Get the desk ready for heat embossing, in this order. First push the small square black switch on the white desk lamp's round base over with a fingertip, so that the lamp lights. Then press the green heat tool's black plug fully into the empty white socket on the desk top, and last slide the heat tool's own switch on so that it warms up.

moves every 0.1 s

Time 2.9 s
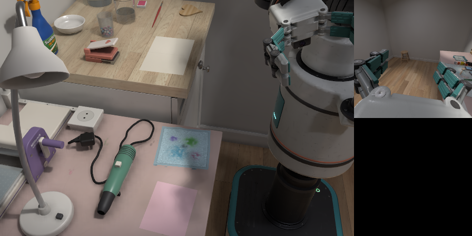C542 R557571359513507401405528489120e616486458

R501499501
R496503503501499503500
R487509507503498507500
R474516511506497512500
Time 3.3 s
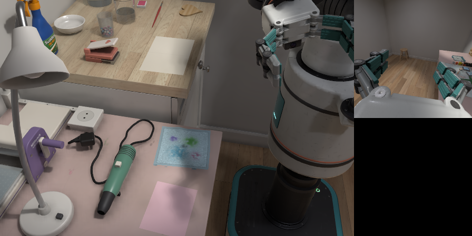C542 R553575360515511402403521488120e613485456

R463523514509496518483
R457528516510495522500
R453531518510494523474
R452531519511494524500
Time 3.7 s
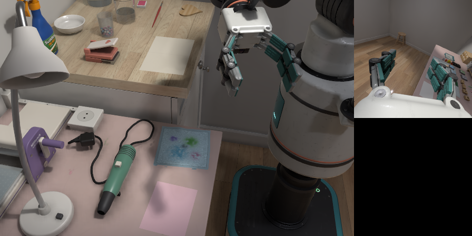C542 R533588368515530406402491481086e597486450

R452530518511494524476
R453529516511493524500
R453529514511493525477
R454528512511493525500
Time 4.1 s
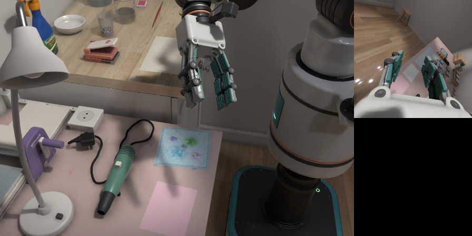C542 R512601375511549413414461467052e582489447

R456527509512492524478
R458527505512492524500
R459526502512492524479
R461526498512492524500
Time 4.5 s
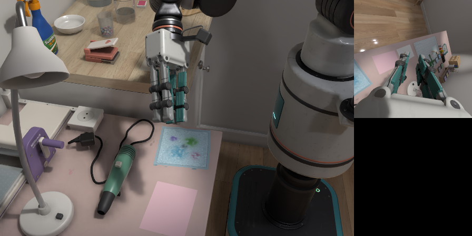C542 R493614376501565424437442449021e571492444

R462525494512491524482
R464524491513491524500
R465523489513491523490
R466523487513490522500
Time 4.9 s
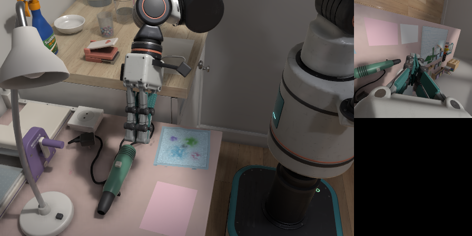C542 R477625372487576437467436430000e562497439

R467522485514490522500
R467521484515490522500
R468520482516489521500
R467520482516489520500
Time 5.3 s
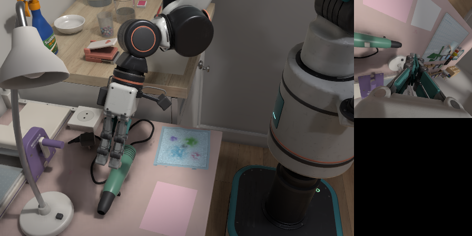C542 R462636365472583451498449414000e554503430

R467519482516489520500
R466519482517489519500
R466518482518489518500
R467518483518489516500
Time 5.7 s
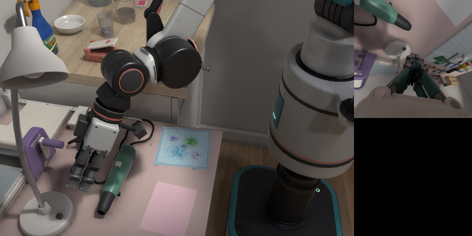C542 R446645358456584467524476406000e546513420

R469517484517489515500
R475513487515491512500
R483508490511494508500
R491503495506496505500
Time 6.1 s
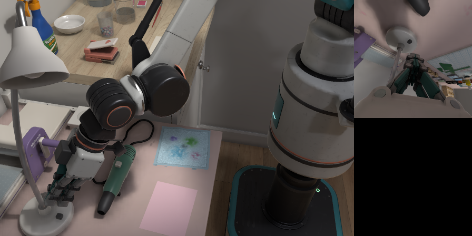C542 R436651353448582478537499407000e541522412

R497500498
hold
hold
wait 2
R502497501
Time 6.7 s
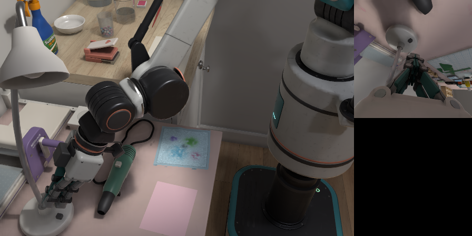C542 R435651352447582478538500408000e540523411

R502496501
hold
hold
hold
R497507498500501500500
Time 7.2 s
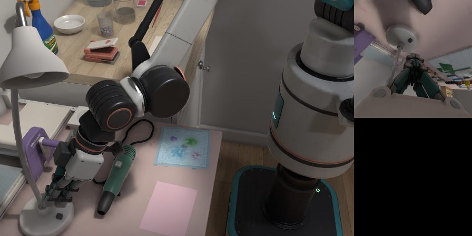C542 R435651352447582478538500408000e541522411

R493517495
R489525492500501500500
R489526491500502500500
R491523494
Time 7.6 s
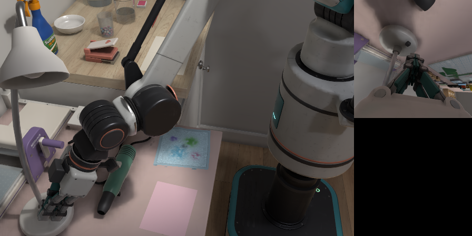C542 R431661349447582479536500407000e535532407

R495517499
R498509504
R501504507
R503500508
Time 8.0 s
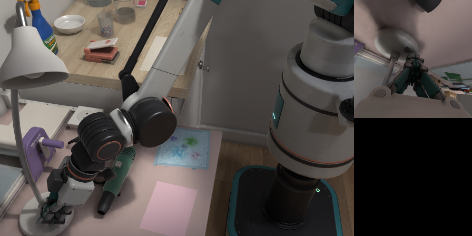C542 R429667350447582479536500407000e532536406

R503499508
R503498509
R503498509
R502498506
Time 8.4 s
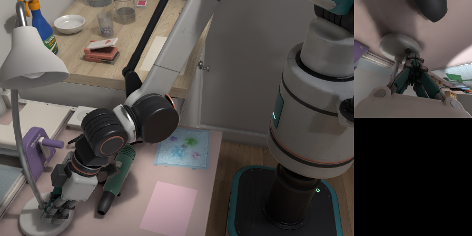C542 R430667353447582479536500407000e532535408

hold
hold
R505489502
R511479503
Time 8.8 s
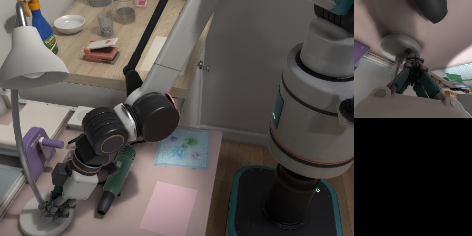C542 R431666353447582479536500407000e533534408

R520471511500501500500
R525471521500502499510
R523479534500503498508
R517487545500504499519
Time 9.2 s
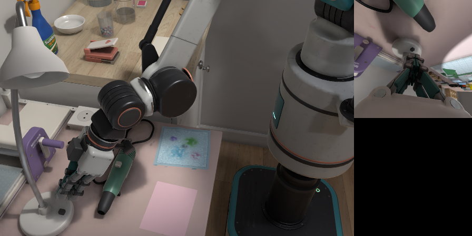C542 R440655362447583481533499406000e540521414

R512492550500504499500
R509495552501504499533
R508496552501504500500
R507496552501504500540
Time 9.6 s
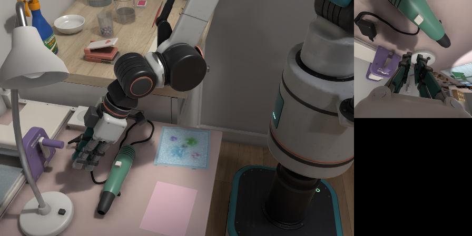C542 R445653385447583484528499404028e542515424

R506496553501504500518
R504497553501504500500
R502499550501504500500
R501500546501504499500
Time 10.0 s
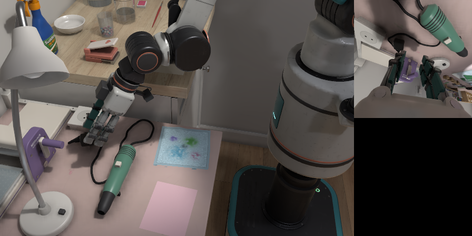C542 R447653407446583488522500402046e542511434

R500501536501503499500
R500501524501503500500
R500501511
R501499504
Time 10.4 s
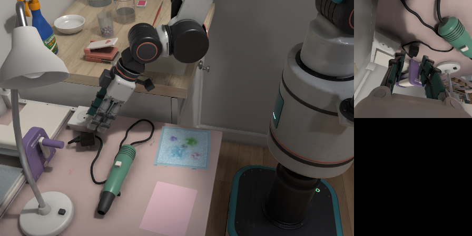C542 R446654418446584491518501402046e541511438

R501498501
hold
R500500500
R495507499
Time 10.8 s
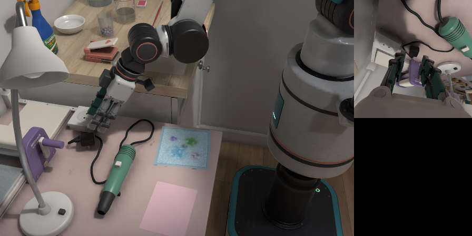C542 R446654419446584491518501402046e541512438

R489515498499499500500
R485521497
R485522497
R489517498
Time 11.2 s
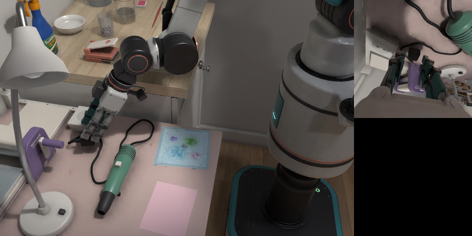C542 R440663417446584490519500402046e533520437

R493511499
R497505500
hold
hold
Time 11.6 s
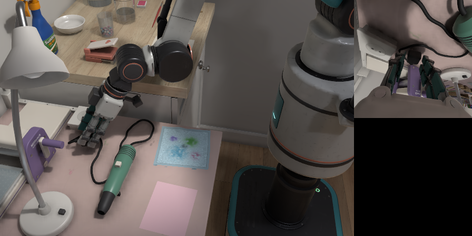C542 R438667417446584490519500402046e530523436

R501498501500500500460
R501498500500500500460
R501498500500500500460
R501498501500500500460
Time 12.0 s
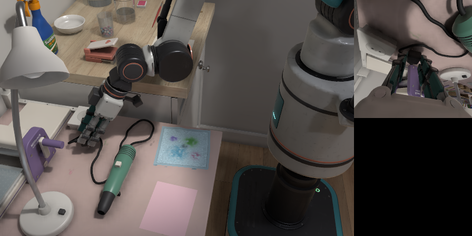C542 R438666417446584490519500402035e530523436

hold
hold
hold
hold
R500489502499501500500
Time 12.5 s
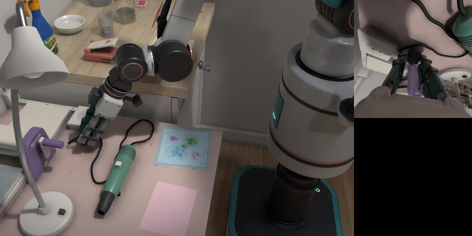C542 R438666417447584490519500402035e530523436

R500479505499503500500
R499470512500506501500
R496467520500510501500
R493476531500515501500
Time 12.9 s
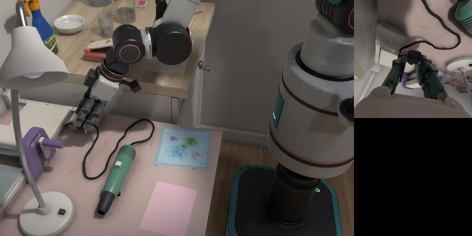C542 R436654423446584496507500400035e537515439

R490488539500520501500
R490497538500520501500
R492502532501516501500
R495506523501511501500
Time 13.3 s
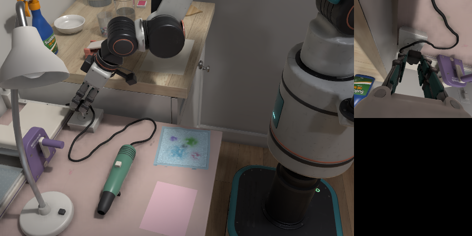C542 R432654439446583510481500402035e536515442

R497509514500506501500
R499507507
hold
hold
hold
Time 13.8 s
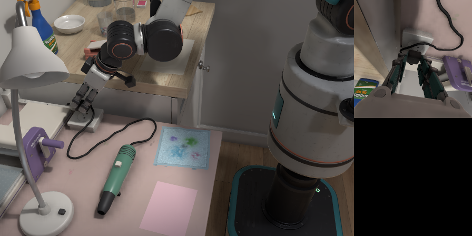C542 R431657441446583512478500403035e533517443

R513498500501501500500
R524498499
R527498498
R524500498
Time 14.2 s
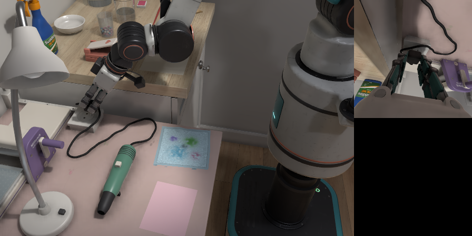C542 R439656440445583513477500403035e536515442

R515502499
R505503500
R494502502
R485499503
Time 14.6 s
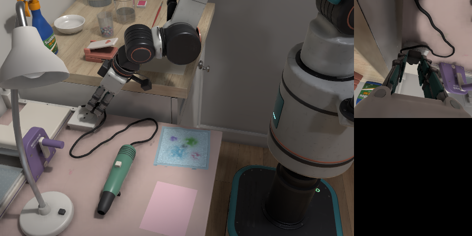C542 R441658440446583513477500403035e535516442

R481498503
R480498502
R484497501
R490497501
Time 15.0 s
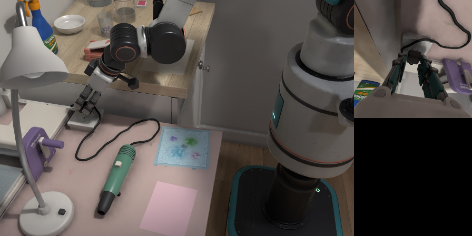C542 R433658441446583513477501403035e533518442

R496497501
hold
R501498501
hold
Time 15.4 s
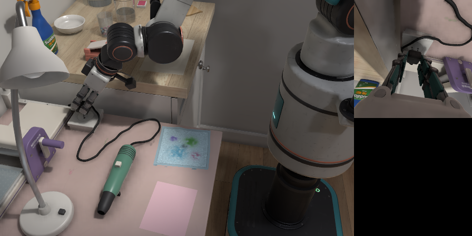C542 R432658441446583513477500403035e533518443

hold
R501499501
R501500501
R501502501
R501503501
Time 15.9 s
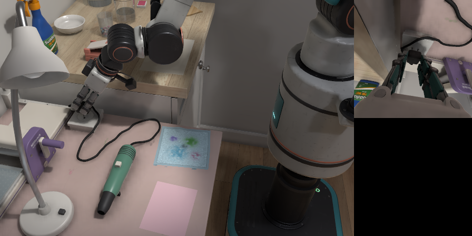C542 R432659441446583513477500403035e532519443

R501504501
R501504501
R501503501
R501504501
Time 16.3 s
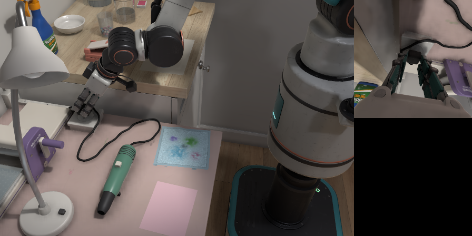C542 R432660441445583513477500403035e531520442

R501505501
R500506501500500499500
R500506501
R501506501
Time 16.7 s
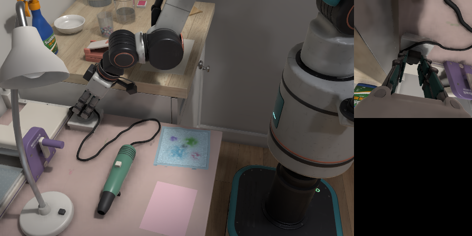C542 R432662441445583513477500403035e530522442

R501507501
R500509501
R500511501
R500511501
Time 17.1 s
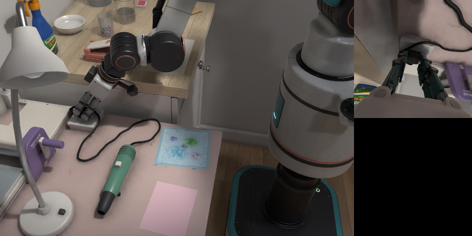C542 R432664441445582513477500403035e529523442

R501499501500500500500
hold
hold
hold
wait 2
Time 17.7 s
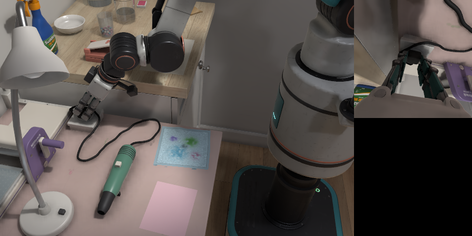C542 R432664441445582513477500403035e529523442

hold
R501497501
R501496501
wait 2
R501498501
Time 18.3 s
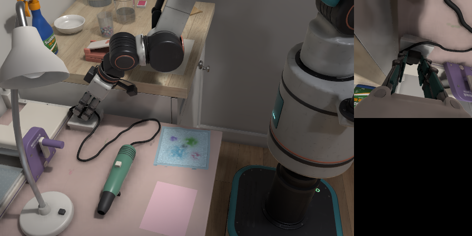C542 R432664441445583513477500403035e529522442

hold
R501498501500500500500
hold
hold
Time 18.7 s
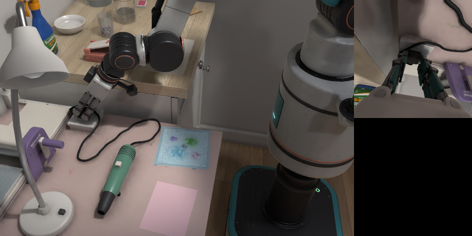C542 R432664441445583513477500403035e529523442

hold
hold
hold
R501498501500500501519
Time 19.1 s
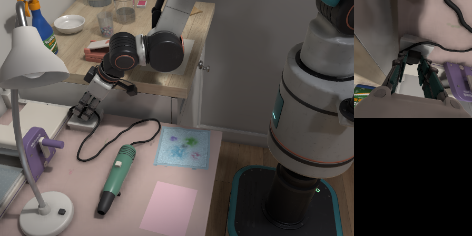C542 R432664441445583513477500403035e529523442

hold
R501498501500500500500
hold
hold
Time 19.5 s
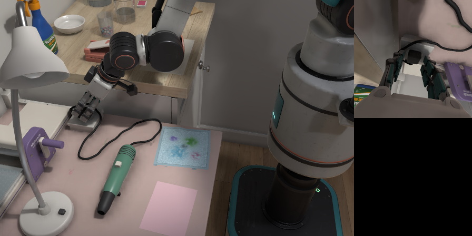C542 R432664441445583513477500403054e529522442

hold
R502497500
R507488499
R514479495500499501500
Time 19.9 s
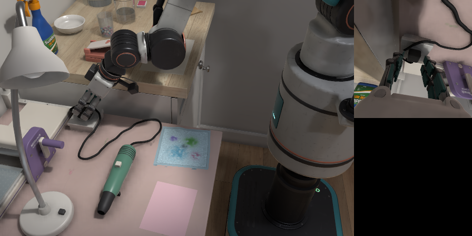C542 R433660441445582513478501403054e531521442

R522475484500495501500
R527476473500491501482
R528482464500491501500
R527488458500492500464
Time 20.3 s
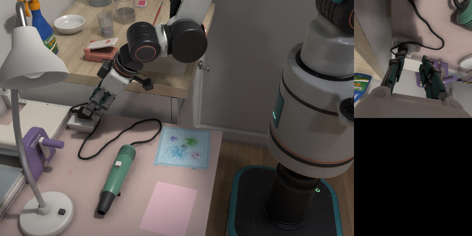C542 R445652427443582507489501401034e540512438

R525491456500492500500
R526492456499492500478
R526492455499492500500
R526492455499492500500
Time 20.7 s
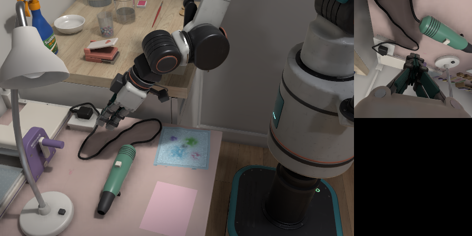C542 R455649407442582500501501400000e548508431

R525494457499492500500
R522496461499492500500
R516498471500492500500
R510499481500494500500
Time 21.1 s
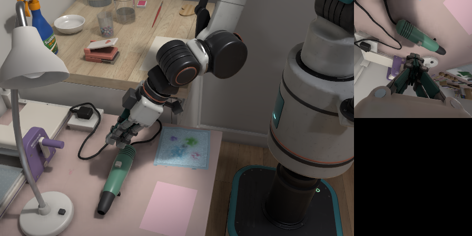C542 R463648392442581494512501401000e553506424

R505499491
hold
hold
R500500501
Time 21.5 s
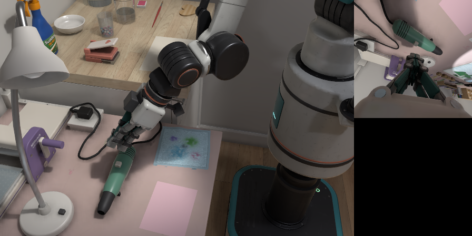C542 R464648390443581492513500401000e553506424

R498506500500499500500
R495513500
R492517500499500499500
R492519499
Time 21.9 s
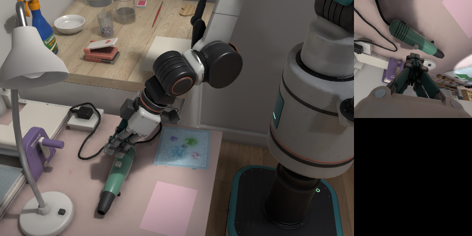C542 R461655390443582491514499401000e548511422

R495515500
R498510500
R500508501
R499508500
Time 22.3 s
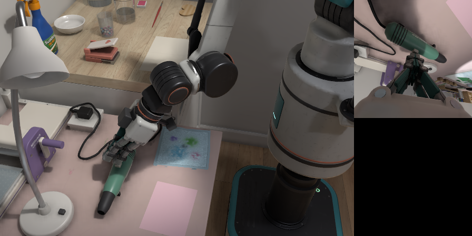C542 R460660389443582491514499401000e543516420

R499504498
R499503496
R498503494
R498502493
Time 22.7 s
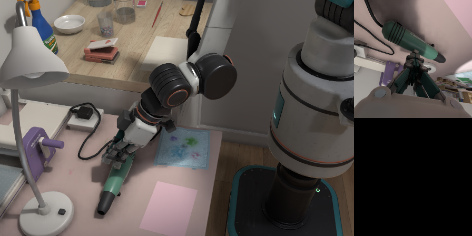C542 R459660388443582492514500401000e543516419

R498502493500499500500
R498502494
hold
hold
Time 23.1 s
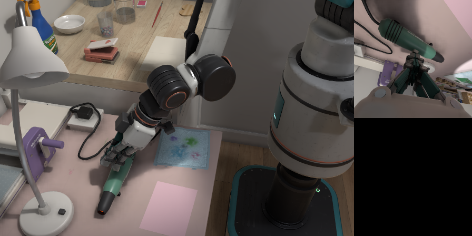C542 R459660386444582492515500401000e543517418

R500494499
R501483500499500501540
R505470505500500500540
R508461510500500500540
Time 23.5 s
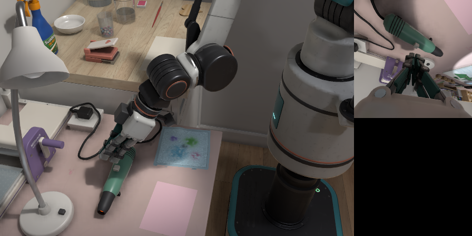C542 R460652387444583492515500401011e548511421

R509460511500500501540
R508463511500500501540
R507471508500500500540
R505480506500500500540
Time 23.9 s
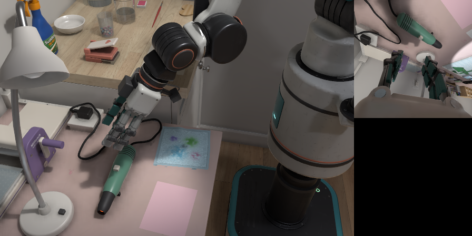C542 R463638391444583492515500401073e560501428

R502489504500500501540
R501495502499500501537
hold
hold
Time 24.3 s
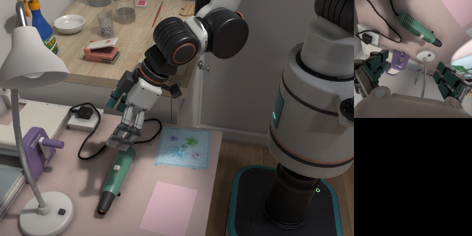C542 R463636391444582491515499401120e562499430

hold
hold
hold
hold
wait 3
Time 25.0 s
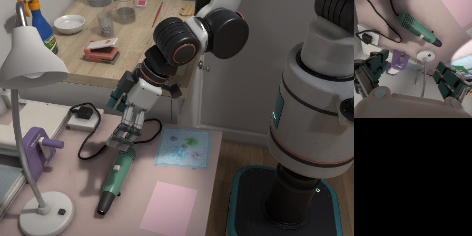C542 R463636391444582491515499401120e562499430

hold
hold
hold
hold
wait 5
